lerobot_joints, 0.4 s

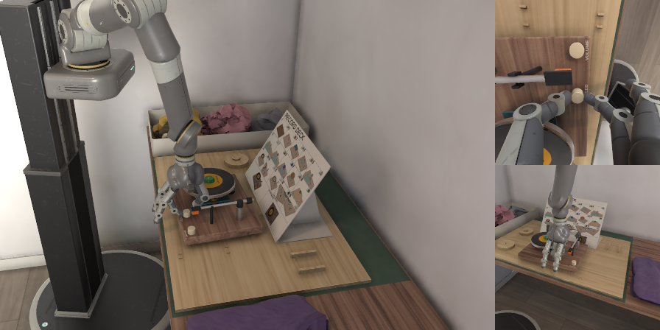R joints 50 63 21 125 79 -23 58, 377 -169 83, -1 0 -100, -96 -28 1, 18, tips 0 -22 175, 30 94 176, 0 19 178, -30 96 176. Torso joints 968. Base. Camera 602 -1379 959, -3 87 -50, 100 5 3
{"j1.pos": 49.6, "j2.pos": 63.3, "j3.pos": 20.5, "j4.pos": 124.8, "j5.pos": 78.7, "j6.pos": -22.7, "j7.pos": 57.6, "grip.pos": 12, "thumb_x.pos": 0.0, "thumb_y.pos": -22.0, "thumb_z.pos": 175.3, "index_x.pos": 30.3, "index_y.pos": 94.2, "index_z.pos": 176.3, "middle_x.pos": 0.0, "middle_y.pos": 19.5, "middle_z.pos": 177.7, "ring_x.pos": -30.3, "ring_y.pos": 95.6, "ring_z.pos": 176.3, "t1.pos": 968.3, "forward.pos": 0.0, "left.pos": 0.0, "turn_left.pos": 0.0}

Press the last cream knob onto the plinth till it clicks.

{"j1.pos": 49.8, "j2.pos": 64.9, "j3.pos": 20.5, "j4.pos": 123.8, "j5.pos": 77.1, "j6.pos": -23.3, "j7.pos": 59.0, "grip.pos": 2, "thumb_x.pos": 0.0, "thumb_y.pos": -10.3, "thumb_z.pos": 171.5, "index_x.pos": 30.3, "index_y.pos": 94.0, "index_z.pos": 176.3, "middle_x.pos": 0.0, "middle_y.pos": 1.8, "middle_z.pos": 170.9, "ring_x.pos": -30.3, "ring_y.pos": 95.5, "ring_z.pos": 176.3, "t1.pos": 968.3, "forward.pos": 0.1, "left.pos": 0.0, "turn_left.pos": 0.0}
